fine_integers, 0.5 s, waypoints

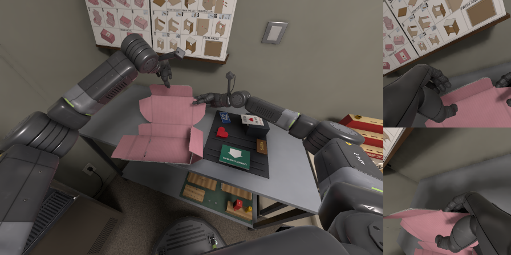R 624 -154 993, 16 95 -26, 89 -25 -39, 50, tips 15 14 124, 21 80 125, 4 79 125, -12 80 121, -27 82 109. L 631 -31 1112, 26 -19 -95, -94 16 -29, 36, tips 15 -22 124, 21 -72 125, 4 -72 125, -13 -72 122, -27 -75 109. Base. Head -12 44. Camera 94 -18 1381, 67 -15 -73, -21 -98 1
62400,-15353,99310,-17056,-9248,-9091,5000,1527,1435,12422,2085,7958,12521,384,7911,12501,-1218,7990,12142,-2711,8207,10895,63060,-3099,111191,-19283,23269,-4792,3554,1524,-2158,12440,2115,-7205,12519,405,-7219,12507,-1274,-7244,12188,-2749,-7473,10911,0,0,0,-2086,7765

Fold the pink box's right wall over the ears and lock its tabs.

62465,-15393,99265,-17060,-9246,-9088,5011,1540,1419,12423,2085,7964,12506,387,7941,12490,-1221,7973,12140,-2731,8193,10922,67333,-4818,106389,-19111,25549,-2497,3584,1536,-2132,12444,2113,-7200,12508,407,-7186,12519,-1277,-7239,12191,-2727,-7472,10906,18,7,-4,-2082,7764
